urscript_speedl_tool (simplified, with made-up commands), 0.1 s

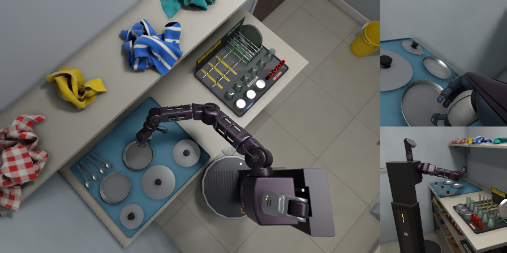R -229 1171 163, -4 98 -21, -73 -17 -67, 18, tips 13 24 104, 18 54 106, 4 55 106, -10 55 102, -23 57 92. Base. Camera 1290, 0 98 21, 100 0 0

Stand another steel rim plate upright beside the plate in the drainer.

speedl(in_tool([-0.013, -0.030, 0.103, -0.04, -0.03, 0.04]), a=5)
rq_move(197)
set_thumb([0.000, 0.000, 0.000])
set_index([0.000, 0.000, 0.000])
set_middle([0.000, 0.000, 0.000])
set_ring([0.000, 0.000, 0.000])
set_little([0.000, 0.000, 0.000])
set_base([0.000, 0.000, 0.00])
